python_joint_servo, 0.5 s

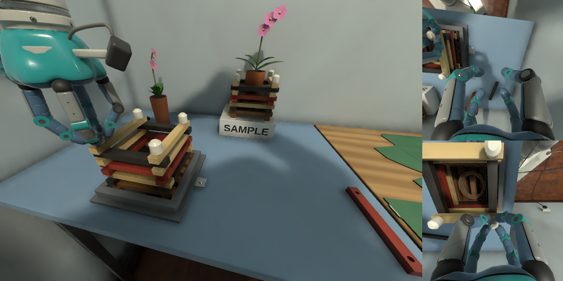R joints 103 20 -91 88 103 -72 -10, 407 32 135, 1 1 -100, -9 100 1, 17, tips 0 -14 123, 15 0 123, 0 16 123, -15 0 123. L joints 111 33 -106 70 -58 74 151, 540 102 206, 0 0 -100, -20 98 0, 44, tips 0 29 124, 28 0 123, 0 -28 123, -28 0 123. Torso joints 432. Base. Head -27 33. Camera 156 -41 245, 74 -39 -54, -46 -89 0
right.servo_j([1.805, 0.356, -1.595, 1.540, 1.794, -1.259, -0.168])
right.gripper.move(0.017)
right.move_thumb(0.000, -0.014, 0.123)
right.move_index(0.015, 0.000, 0.123)
right.move_middle(0.000, 0.016, 0.123)
right.move_ring(-0.015, 0.000, 0.123)
left.servo_j([1.945, 0.578, -1.850, 1.227, -1.011, 1.289, 2.637])
left.gripper.move(0.044)
left.move_thumb(0.000, 0.029, 0.124)
left.move_index(0.028, 0.000, 0.123)
left.move_middle(0.000, -0.028, 0.123)
left.move_ring(-0.028, 0.000, 0.123)
torso.move(0.432)
base.move(0.000, 0.000, 0.000)
head.move(-0.478, 0.575)

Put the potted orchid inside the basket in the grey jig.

right.servo_j([1.822, 0.366, -1.590, 1.539, 1.819, -1.267, -0.175])
right.gripper.move(0.049)
right.move_thumb(0.000, -0.033, 0.123)
right.move_index(0.033, 0.000, 0.123)
right.move_middle(0.000, 0.034, 0.123)
right.move_ring(-0.033, 0.000, 0.123)
left.move_thumb(0.000, 0.028, 0.123)
head.move(-0.477, 0.575)
